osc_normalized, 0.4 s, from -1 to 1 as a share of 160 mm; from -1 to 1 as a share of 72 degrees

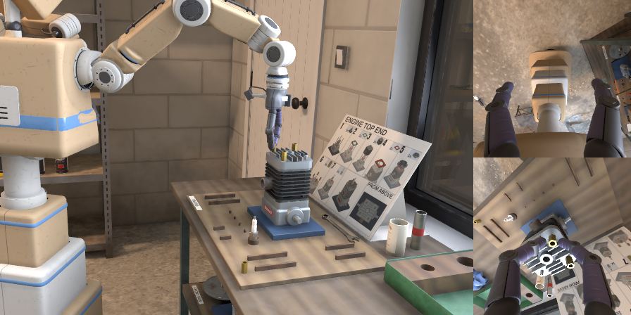R 61 -725 237, 0 1 -100, 99 -15 0, 19, tips 0 -18 146, 0 17 146. L 282 -30 212, 0 0 -100, 0 -100 0, 126, tips 0 75 146, 0 -74 147. Base. Camera -1159 -833 529, 95 16 -27, 18 -98 4

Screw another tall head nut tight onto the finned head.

[0.000, 0.001, -0.003, -0.006, -0.003, 0.673, 0.70, 0.000, 0.000, 0.000, 0.000, 0.000, 0.000, 0.000, 0.000, 0.000, 0.000, 0.000, 0.000, -1.00, 0.000, 0.000, 0.000, 0.000, 0.000, 0.000, 0.000, 0.000, 0.000]
